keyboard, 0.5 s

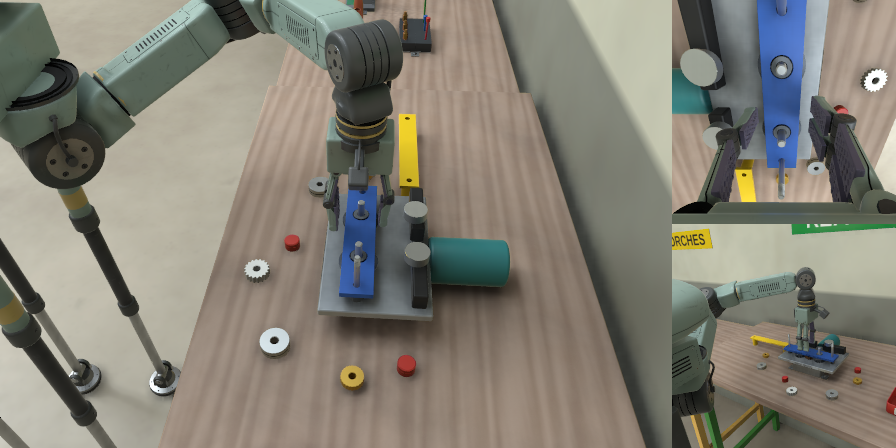R 25 546 565, 0 100 0, -100 0 7, 57. Base. Camera 670, -1 71 71, 100 1 0

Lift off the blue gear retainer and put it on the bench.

> d2 f23 s5 x14
